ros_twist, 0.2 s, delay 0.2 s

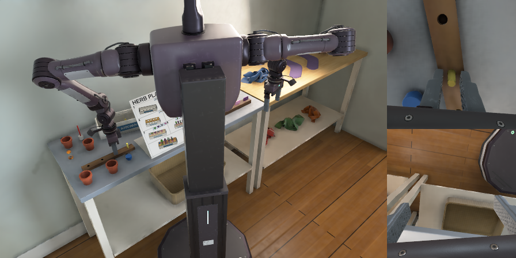R 277 -400 198, 0 0 -100, -70 72 0, 110. L 258 390 35, 0 0 -100, 96 27 0, 22. Base. Camera -922 118 985, 80 -8 -59, -13 -99 -4

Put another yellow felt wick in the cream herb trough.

right_twist: {linear: {x: 0.000, y: 0.000, z: 0.000}, angular: {x: 0.00, y: 0.00, z: 0.00}}
right_gripper: {position: 0.110}
left_twist: {linear: {x: 0.000, y: 0.001, z: -0.002}, angular: {x: 0.00, y: 0.00, z: 0.00}}
left_gripper: {position: 0.006}
cmd_vel: {linear: {x: 0.000, y: 0.000}, angular: {z: 0.00}}
